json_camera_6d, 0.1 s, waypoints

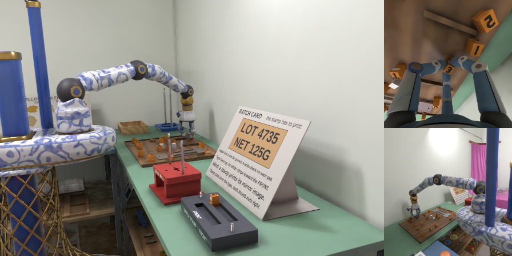R -20 49 1820, 3 98 19, 99 -6 13, 16, tips 0 -13 144, 16 6 145, -17 6 145. Base. Camera 422, -3 -98 -18
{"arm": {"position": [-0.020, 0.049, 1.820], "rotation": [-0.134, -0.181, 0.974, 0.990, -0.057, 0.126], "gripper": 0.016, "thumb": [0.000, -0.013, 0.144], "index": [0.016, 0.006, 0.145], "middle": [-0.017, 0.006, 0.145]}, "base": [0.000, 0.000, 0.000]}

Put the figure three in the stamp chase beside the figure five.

{"arm": {"position": [-0.021, 0.029, 1.816], "rotation": [-0.134, -0.181, 0.974, 0.990, -0.056, 0.126], "gripper": 0.001, "thumb": [0.000, -0.013, 0.143], "index": [0.007, 0.004, 0.141], "middle": [-0.007, 0.004, 0.141]}, "base": [0.000, 0.000, 0.000]}
